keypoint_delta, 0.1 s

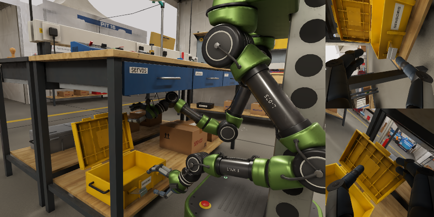R -168 214 1048, -98 17 13, 0 -60 80, 72, tips 0 -45 146, 12 44 147, -12 44 147. L -26 438 746, -81 30 50, 25 96 -15, 73, tips 0 46 146, 12 -44 147, -12 -44 147. Camera 585, 0 17 99, 100 -2 0

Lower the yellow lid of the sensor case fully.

R443489501488466492504474507t500500500i500500500m500500500 L493518496489486504500473497t500500500i500499500m500499500
